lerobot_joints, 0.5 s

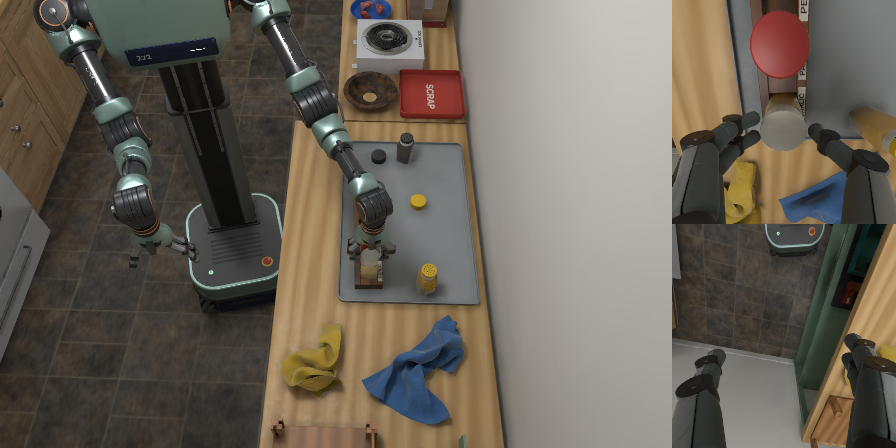R joints 46 -17 68 -13 -114 -83, 612 -99 1136, 0 0 -100, 0 100 0, 126, tips 0 -75 146, 12 74 147, -12 74 147. L joints 48 17 35 12 -84 -122, 623 415 981, 0 0 -100, 30 95 0, 53, tips 0 36 146, 12 -34 146, -12 -34 146. Torso joints 911. Base. Camera 1363 173 2309, -54 11 -83, 21 98 -1
{"right_j1.pos": 46.0, "right_j2.pos": -17.0, "right_j3.pos": 67.5, "right_j4.pos": -13.0, "right_j5.pos": -114.2, "right_j6.pos": -83.0, "right_grip.pos": 100, "right_thumb_x.pos": 0.0, "right_thumb_y.pos": -74.9, "right_thumb_z.pos": 145.6, "right_index_x.pos": 11.5, "right_index_y.pos": 73.6, "right_index_z.pos": 146.7, "right_middle_x.pos": -11.5, "right_middle_y.pos": 73.6, "right_middle_z.pos": 146.7, "left_j1.pos": 48.0, "left_j2.pos": 17.2, "left_j3.pos": 35.0, "left_j4.pos": 11.7, "left_j5.pos": -84.2, "left_j6.pos": -121.5, "left_grip.pos": 42, "left_thumb_x.pos": 0.0, "left_thumb_y.pos": 35.7, "left_thumb_z.pos": 145.6, "left_index_x.pos": 11.5, "left_index_y.pos": -34.1, "left_index_z.pos": 146.5, "left_middle_x.pos": -11.5, "left_middle_y.pos": -34.2, "left_middle_z.pos": 146.4, "t1.pos": 911.4, "forward.pos": 0.0, "left.pos": 0.0, "turn_left.pos": 0.0}

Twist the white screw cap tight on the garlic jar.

{"right_j1.pos": 46.0, "right_j2.pos": -17.0, "right_j3.pos": 67.5, "right_j4.pos": -13.0, "right_j5.pos": -114.2, "right_j6.pos": -83.0, "right_grip.pos": 100, "right_thumb_x.pos": 0.0, "right_thumb_y.pos": -74.9, "right_thumb_z.pos": 145.6, "right_index_x.pos": 11.5, "right_index_y.pos": 73.6, "right_index_z.pos": 146.8, "right_middle_x.pos": -11.5, "right_middle_y.pos": 73.6, "right_middle_z.pos": 146.8, "left_j1.pos": 47.4, "left_j2.pos": 17.3, "left_j3.pos": 36.1, "left_j4.pos": 11.8, "left_j5.pos": -84.7, "left_j6.pos": -57.0, "left_grip.pos": 42, "left_thumb_x.pos": 0.0, "left_thumb_y.pos": 35.3, "left_thumb_z.pos": 145.6, "left_index_x.pos": 11.5, "left_index_y.pos": -34.9, "left_index_z.pos": 146.5, "left_middle_x.pos": -11.5, "left_middle_y.pos": -33.9, "left_middle_z.pos": 146.4, "t1.pos": 911.4, "forward.pos": 0.1, "left.pos": -0.1, "turn_left.pos": 0.0}
